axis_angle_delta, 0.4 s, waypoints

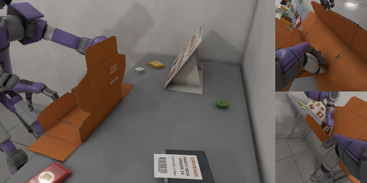R 408 -70 880, 17 14 -98, 75 63 21, 96, tips 15 -9 124, 21 102 125, 4 102 125, -13 103 122. L 601 140 867, 21 24 -95, -13 97 22, 0, tips 15 -34 126, 24 -46 119, 5 -47 107, -19 -118 120. Base. Camera 1081 -553 1336, -39 79 -47, 90 44 0

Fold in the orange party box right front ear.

right position: 1.3 -9.4 -1.0; rotation: 0.12 -0.07 0.99 8.6; gripper: 9.6; thumb: 0.0 0.0 0.0; index: 0.0 0.0 0.0; middle: 0.0 0.0 0.0; ring: 0.0 0.0 0.0
left position: -0.1 0.4 -1.8; rotation: 0.84 0.52 0.17 2.5; thumb: 0.3 -1.7 -0.4; index: -0.4 0.7 -0.4; middle: -0.2 0.4 -0.3; ring: 0.0 0.1 0.0
base: 0.0 0.0 0.0
